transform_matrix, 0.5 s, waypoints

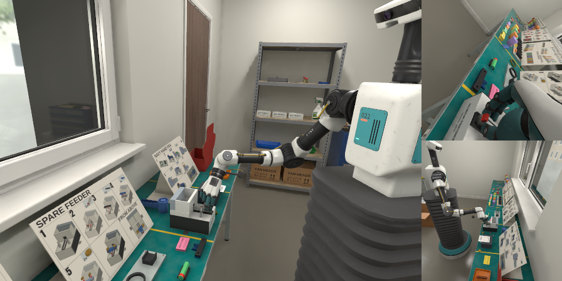R 439 -371 848, 23 -3 -97, 43 90 7, 7, tips 15 34 124, 24 56 126, 7 56 125, -10 43 56, -22 42 51. Base. Camera 623 529 1424, -19 -94 -27, -98 18 4
matrix: -0.873 0.430 0.228 0.439 0.434 0.900 -0.034 -0.371 -0.220 0.069 -0.973 0.848; gripper: 0.007; thumb: 0.015 0.034 0.124; index: 0.024 0.056 0.126; middle: 0.007 0.056 0.125; ring: -0.010 0.043 0.056; little: -0.022 0.042 0.051
base: 0.000 0.000 0.000

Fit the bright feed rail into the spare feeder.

matrix: -0.873 0.430 0.229 0.439 0.434 0.900 -0.035 -0.371 -0.222 0.069 -0.973 0.842; gripper: 0.000; thumb: 0.016 0.048 0.119; index: 0.023 0.049 0.124; middle: 0.006 0.050 0.122; ring: -0.010 0.044 0.056; little: -0.021 0.041 0.051
base: 0.000 0.000 -0.001
